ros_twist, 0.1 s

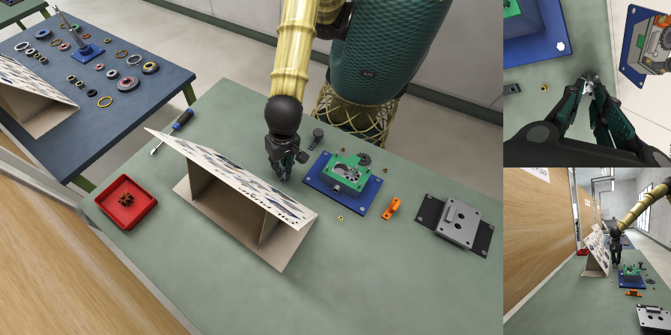R 756 -149 46, -1 0 -100, 77 -64 0, 20. Base. Camera 1121 -19 674, -44 -29 -85, -43 90 -8

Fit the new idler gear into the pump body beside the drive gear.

twist: {linear: {x: 0.000, y: 0.000, z: 0.000}, angular: {x: 0.00, y: 0.00, z: 0.00}}
gripper: {position: 0.000}
cmd_vel: {linear: {x: 0.000, y: 0.000}, angular: {z: 0.00}}
